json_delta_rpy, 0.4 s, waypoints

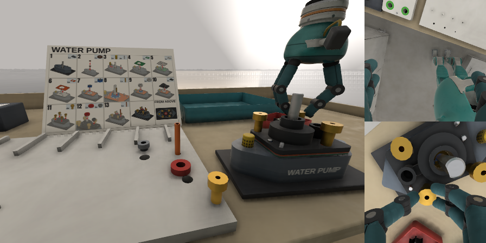R 343 -398 113, -1 0 -100, 71 70 -1, 16, tips 0 -17 145, 12 16 146, -12 17 146. L 344 275 398, 0 0 -100, 0 -100 0, 126, tips 0 75 145, 12 -74 147, -12 -74 147. Base. Head -29 18. Camera 190 -45 187, 83 -45 -31, -48 -88 0

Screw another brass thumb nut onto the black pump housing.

{"right": {"position": {"x": -1.2, "y": 1.2, "z": -0.1}, "rotation": {"roll": -0.4, "pitch": 0.0, "yaw": -43.6}, "grip": 0.00, "thumb": {"thumb_x": 0.0, "thumb_y": 9.8, "thumb_z": -3.9}, "index": {"index_x": 0.0, "index_y": -7.2, "index_z": -2.4}, "middle": {"middle_x": 0.0, "middle_y": -9.7, "middle_z": -3.0}}, "left": {"position": {"x": -0.2, "y": 0.1, "z": 0.1}}, "base": {"forward": 0.1, "left": 0.0, "turn_left": 0.0}, "head": {"pan": 0.2, "tilt": -0.1}}
